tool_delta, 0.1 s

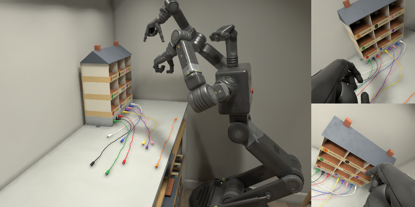R -12 104 1598, 0 100 0, -93 0 37, 72, tips 15 -12 123, 15 106 124, 6 44 74, -10 40 66, -21 39 60. L 43 252 1311, 11 95 28, 93 0 -37, 11, tips 17 -29 106, 17 -66 108, 6 -43 74, -10 -40 66, -21 -39 59. Base. Camera 602, 0 30 95, 100 1 0

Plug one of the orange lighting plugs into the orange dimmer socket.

R501500500500500500500t500500500i500500500m500500500r500500500l500500500 L499501500t500500500i500500500m500500500r500500500l500500500 B490544436
